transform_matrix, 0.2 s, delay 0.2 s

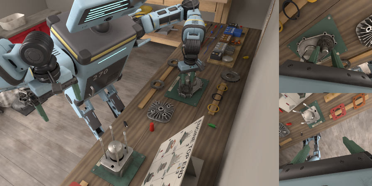R 319 -343 344, 0 0 -100, 0 -100 0, 110. L 400 299 98, -1 0 -100, -54 -84 0, 38. Base. Camera 830 -496 800, -53 52 -67, 73 68 -5
right matrix: 1.000 0.000 0.000 0.319 0.000 -1.000 0.000 -0.343 0.000 0.000 -1.000 0.344; gripper: 0.110
left matrix: 0.844 -0.536 -0.011 0.400 -0.536 -0.844 0.003 0.299 -0.011 0.003 -1.000 0.098; gripper: 0.038
base: 0.000 0.000 0.000

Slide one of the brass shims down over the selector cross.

right matrix: 1.000 0.000 0.000 0.319 0.000 -1.000 0.000 -0.343 0.000 0.000 -1.000 0.345
left matrix: 0.804 -0.595 -0.009 0.422 -0.595 -0.804 0.003 0.297 -0.009 0.003 -1.000 0.137
